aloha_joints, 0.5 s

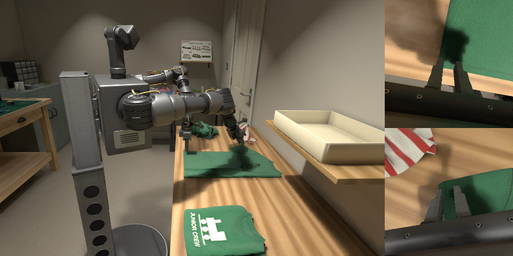R joints 92 -5 -122 55 -45 -11 -31, 747 -16 36, 58 7 -81, 12 -99 0, 19. L joints 101 3 -116 116 -63 -1 -3, 399 49 33, 0 0 -100, -41 -91 -1, 20. Torso joints 679. Base. Camera -87 -955 566, 43 83 -34, 89 -45 2
[1.766, 0.050, -2.017, 2.031, -1.100, -0.010, -0.055, 0.18, 1.605, -0.084, -2.131, 0.966, -0.780, -0.196, -0.541, 0.18, 0.679, 0.000, 0.000, 0.000]

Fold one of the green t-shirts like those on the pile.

[1.745, 0.057, -2.049, 2.026, -1.071, -0.039, -0.074, 0.18, 1.577, -0.105, -2.146, 0.934, -0.765, -0.204, -0.555, 0.18, 0.679, 0.000, 0.000, 0.001]
